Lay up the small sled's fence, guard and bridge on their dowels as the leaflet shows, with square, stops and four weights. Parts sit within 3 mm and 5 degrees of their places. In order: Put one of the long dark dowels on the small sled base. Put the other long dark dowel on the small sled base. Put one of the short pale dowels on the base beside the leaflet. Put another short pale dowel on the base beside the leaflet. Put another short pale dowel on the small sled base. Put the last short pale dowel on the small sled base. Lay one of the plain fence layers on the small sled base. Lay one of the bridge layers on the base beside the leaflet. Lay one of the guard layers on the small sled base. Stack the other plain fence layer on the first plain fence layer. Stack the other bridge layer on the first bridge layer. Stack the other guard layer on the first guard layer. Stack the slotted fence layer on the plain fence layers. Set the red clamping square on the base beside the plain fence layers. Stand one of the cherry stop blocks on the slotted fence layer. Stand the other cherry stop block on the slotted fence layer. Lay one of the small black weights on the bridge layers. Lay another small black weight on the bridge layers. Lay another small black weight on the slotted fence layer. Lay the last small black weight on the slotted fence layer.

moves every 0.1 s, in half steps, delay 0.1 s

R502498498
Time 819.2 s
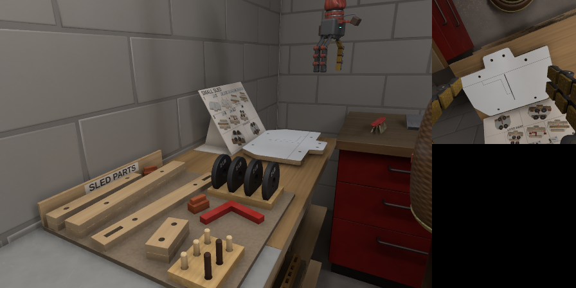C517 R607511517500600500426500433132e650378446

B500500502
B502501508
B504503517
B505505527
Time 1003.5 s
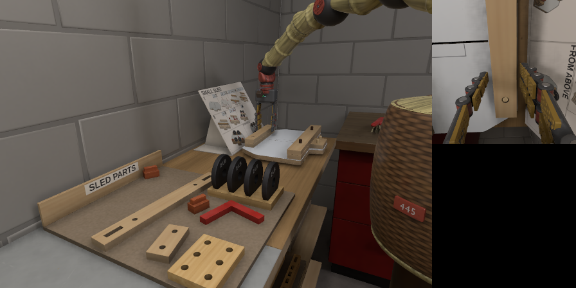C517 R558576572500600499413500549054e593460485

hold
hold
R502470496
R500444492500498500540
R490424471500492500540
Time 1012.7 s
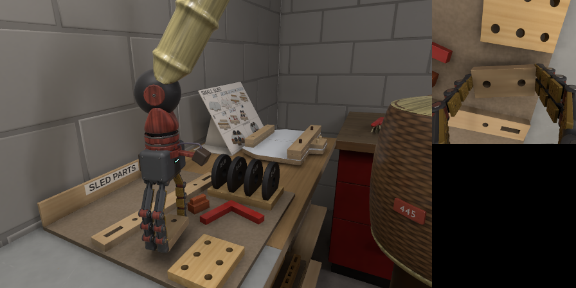C517 R476574375500600500470500405099e544420379

R536398540
R551418557500502498500
R560436571500504498500
R569460580
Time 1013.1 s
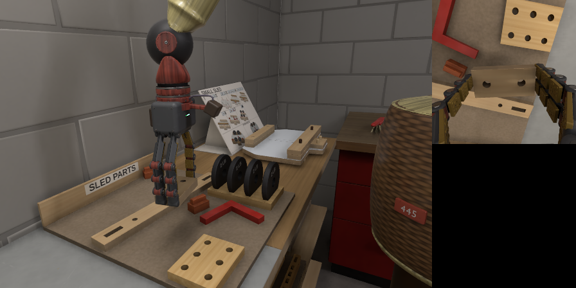C517 R486554386500600500468499405099e555405385

R573478584502504498500
R577492586
R577496586502504500500
R579500586
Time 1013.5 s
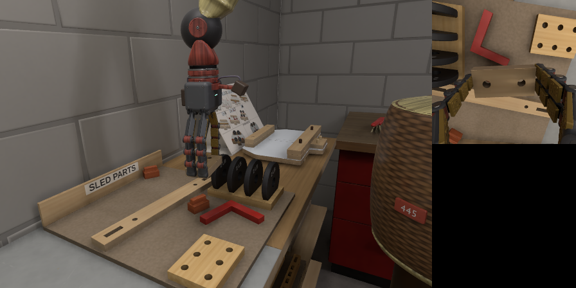C517 R499552401500600499467500406099e564399394

R577500586502502500500
R579500586502502498500
R577498586502504498500
R577500586
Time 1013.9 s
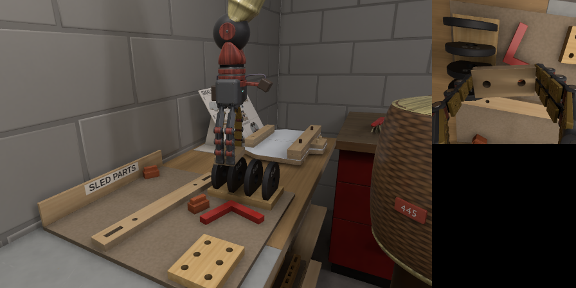C517 R514552419500600499465499406099e571396404

R577500586502504500500
R579500586
R577498586502504500500
R577500586502504498500
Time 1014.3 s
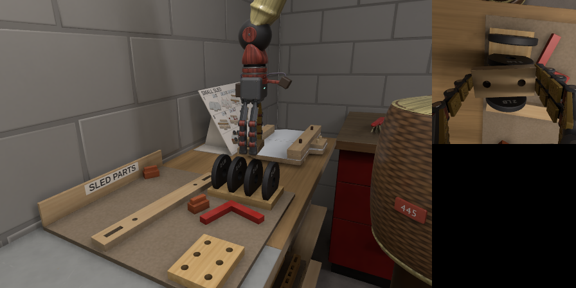C517 R529553436500600499463499407099e579394413

R577500586502504498500
R577500588
R577500588504504498500
R579500586
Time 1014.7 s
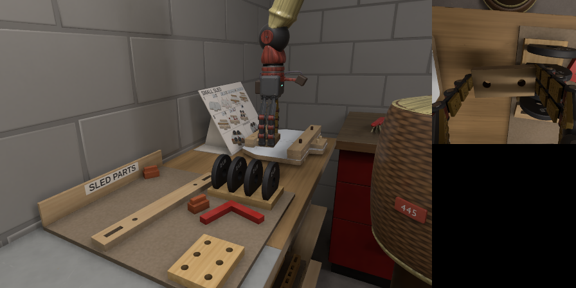C517 R546553456500600499460499408099e587394423

R579500586502504500500
R579500586
R579500586502504498500
R577500586
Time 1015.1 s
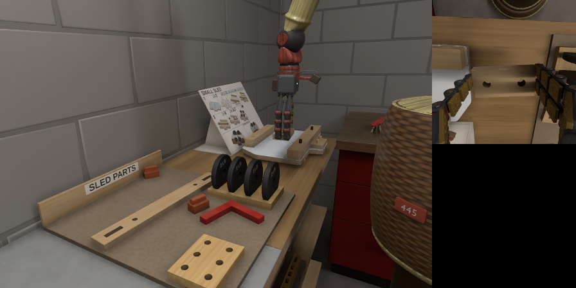C517 R560554472499600499458499409099e595395432

R577500586502504498500
R577500588
R577500588502504500500
R579500586502504498500
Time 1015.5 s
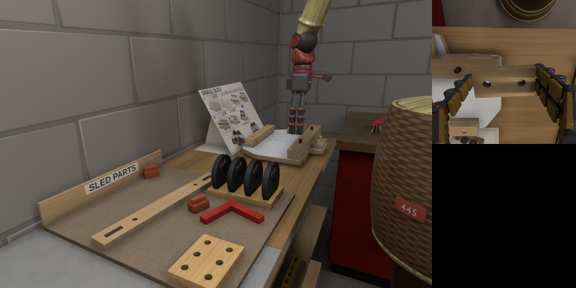C517 R575555489500600499456499410099e603398442

R579500586
R577500588502504498500
R577500588
R577502588504504500500
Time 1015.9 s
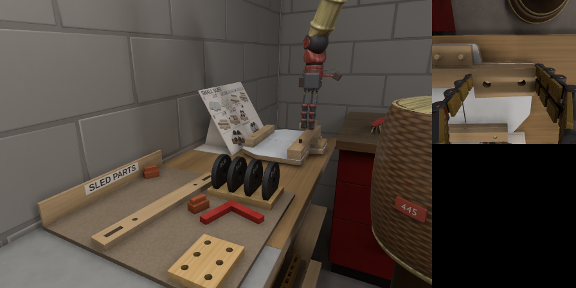C517 R591555507500600498454499411099e612402452

R577510584
R568534574502502498500
R556558561502502498500
R534570536502502498500
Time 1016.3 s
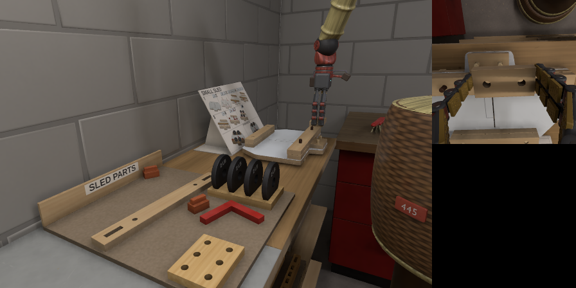C517 R605560523500600498453498412099e619411462

R515562517
R504536504
hold
hold
